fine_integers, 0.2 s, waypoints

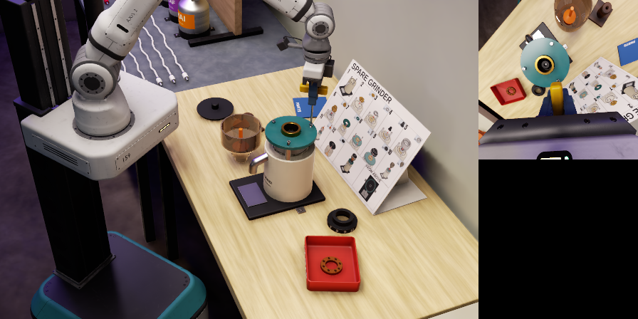R 519 309 305, 0 0 -100, -35 94 0, 16. Base. Camera 1201 -1017 1343, -43 63 -64, 82 57 0
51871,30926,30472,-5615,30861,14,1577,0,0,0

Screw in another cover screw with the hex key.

51844,30957,30151,-5608,30877,31,38,-3,1,5
